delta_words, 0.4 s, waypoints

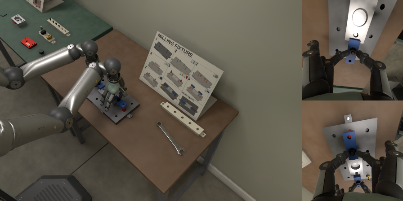R -172 1066 799, -1 100 0, -75 0 -66, 15, tips 0 -18 145, 23 84 142, 0 15 146, -23 81 144. L -286 1066 912, 0 100 -1, -59 -1 -81, 15, tips 0 18 145, 23 -87 141, 0 -15 146, -23 -81 143. Base. Camera 1158, 0 81 59, 100 0 0

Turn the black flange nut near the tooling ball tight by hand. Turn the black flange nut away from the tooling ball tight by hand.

R up 2 ccw 35 open 8t500496500i500507496m500504500r500509495 L up 2 ccw 35 open 6t500503500i500499499m500497500r500499499 B500500500
